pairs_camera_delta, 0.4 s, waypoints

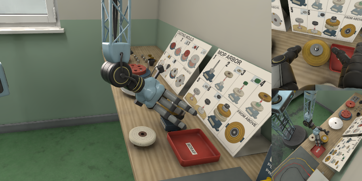R 143 51 813, 74 39 55, 38 43 -82, 103, tips 0 -64 176, 30 123 158, 0 62 179, -30 122 159. Base. Camera 1372, 2 -89 -45

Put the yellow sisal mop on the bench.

position x=-1 y=+5 z=+2 rotation rx=+0.0 ry=+0.1 rz=+0.0 grip=+7 thumb thumb_x=+0 thumb_y=-2 thumb_z=+0 index index_x=+0 index_y=+1 index_z=-1 middle middle_x=+0 middle_y=+2 middle_z=+0 ring ring_x=+0 ring_y=+3 ring_z=-2 | base forward=+0 left=+0 turn_left=+0.0
